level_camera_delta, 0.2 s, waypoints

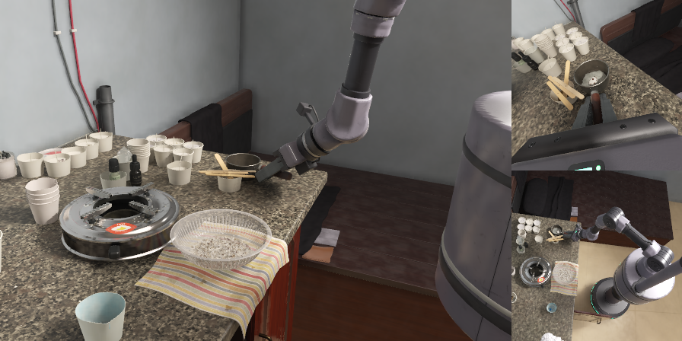R 39 444 1034, -59 66 47, 65 4 76, 18. Camera 470, 1 39 92, 100 -4 0

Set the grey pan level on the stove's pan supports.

R500470500500500500482
